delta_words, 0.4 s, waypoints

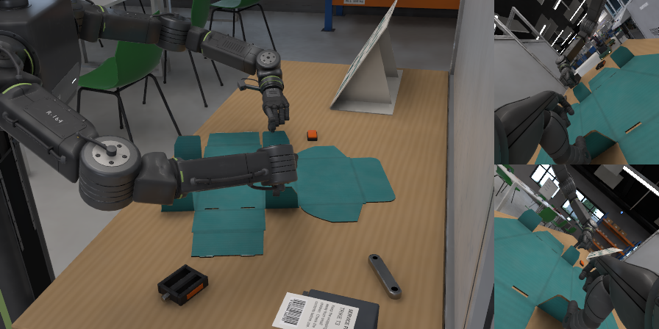R 40 591 999, 5 93 38, 9 -38 92, 24, tips 12 15 89, 13 67 91, 5 37 63, -8 34 56, -18 33 50. L 41 590 1241, 4 92 -38, -7 38 92, 24, tips 12 -15 89, 13 -67 91, 5 -37 63, -8 -34 56, -18 -33 50. Base. Camera 664, -2 48 88, 100 4 0

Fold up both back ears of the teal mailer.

R right 3 down 26 away 60 tipaway 3 open 3t502496501i500500499m500500500r500500500l500500500 L right 1 down 26 near 58 tipnear 3 open 3t502504501i500501500m500500500r500500500l500500500 B500500501
